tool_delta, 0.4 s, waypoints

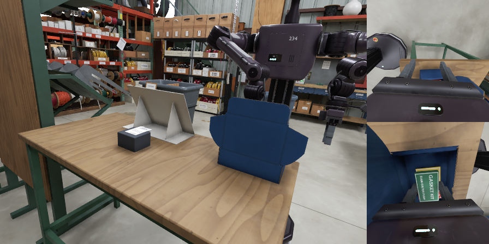R 296 313 823, 0 100 0, 54 0 84, 54. L 580 266 735, -11 98 -18, -52 -21 -83, 64. Base. Camera 427, 2 29 96, 100 -6 0

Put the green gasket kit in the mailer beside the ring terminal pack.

R500501559500500500490 L500499500 B500500500
